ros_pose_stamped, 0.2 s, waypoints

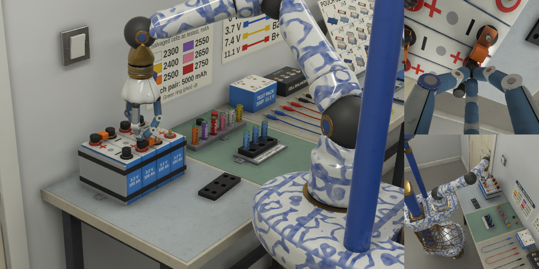R 538 122 159, 1 0 -100, -100 7 -1, 6, tips 0 -11 147, 9 6 147, -9 5 147. Base. Camera -502 1179 853, 57 -70 -43, -77 -63 2
pose: {position: {x: 0.5379, y: 0.1216, z: 0.1594}, orientation: {x: -0.681, y: 0.732, z: -0.002, w: 0.004}}
gripper: {position: 0.0059}
thumb: {thumb_x: 0.0000, thumb_y: -0.0112, thumb_z: 0.1471}
index: {index_x: 0.0092, index_y: 0.0055, index_z: 0.1465}
middle: {middle_x: -0.0094, middle_y: 0.0054, middle_z: 0.1466}
base: {forward: 0.0000, left: 0.0000, turn_left: 0.000}

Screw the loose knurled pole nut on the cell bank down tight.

pose: {position: {x: 0.5375, y: 0.1212, z: 0.1583}, orientation: {x: -0.833, y: 0.553, z: -0.003, w: 0.000}}
gripper: {position: 0.0067}
thumb: {thumb_x: 0.0000, thumb_y: -0.0111, thumb_z: 0.1462}
index: {index_x: 0.0091, index_y: 0.0054, index_z: 0.1464}
middle: {middle_x: -0.0090, middle_y: 0.0053, middle_z: 0.1466}
base: {forward: -0.0004, left: 0.0001, turn_left: 0.000}
